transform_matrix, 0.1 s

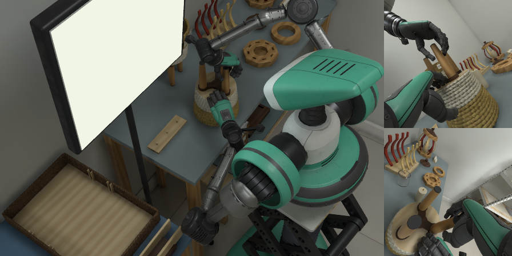R 463 -120 238, -1 0 -100, -10 -100 0, 29, tips 9 25 123, 22 68 125, 3 70 125, -12 66 122, -28 68 109. L 442 -78 114, 63 -41 -65, -59 28 -75, 68, tips 15 -12 124, 21 -94 125, 4 -95 125, -12 -94 122, -28 -90 109. Base. Camera -351 832 1506, 45 -43 -78, -72 -69 -4
right matrix: 0.995 -0.095 -0.013 0.463 -0.095 -0.995 -0.002 -0.120 -0.012 0.004 -1.000 0.238; gripper: 0.029; thumb: 0.009 0.025 0.123; index: 0.022 0.068 0.125; middle: 0.003 0.070 0.125; ring: -0.012 0.066 0.122; little: -0.028 0.068 0.109
left matrix: -0.495 -0.594 0.633 0.442 -0.866 0.281 -0.414 -0.078 0.068 -0.754 -0.654 0.114; gripper: 0.068; thumb: 0.015 -0.012 0.124; index: 0.021 -0.094 0.125; middle: 0.004 -0.095 0.125; ring: -0.012 -0.094 0.122; little: -0.028 -0.090 0.109
base: 0.000 0.000 0.000

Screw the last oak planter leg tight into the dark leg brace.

right matrix: 0.942 0.334 -0.011 0.463 0.334 -0.942 -0.007 -0.119 -0.012 0.004 -1.000 0.238; gripper: 0.038; thumb: 0.014 0.021 0.124; index: 0.021 0.072 0.125; middle: 0.004 0.073 0.125; ring: -0.012 0.073 0.122; little: -0.028 0.075 0.109
left matrix: -0.496 -0.605 0.623 0.442 -0.865 0.285 -0.412 -0.078 0.072 -0.743 -0.665 0.109; gripper: 0.053; index: 0.021 -0.089 0.125; middle: 0.004 -0.093 0.125; ring: -0.012 -0.092 0.121
